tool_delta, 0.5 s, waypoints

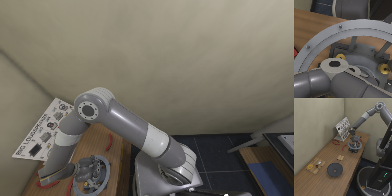R -304 794 81, 38 92 13, 21 5 -98, 38, tips 0 30 124, 30 -53 60, 0 92 176, -30 -54 58. Base. Camera 865, 0 75 66, 100 0 0

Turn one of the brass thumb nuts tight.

R487497478500500501481t500500499i500501500m500481506r500501500 B500500500
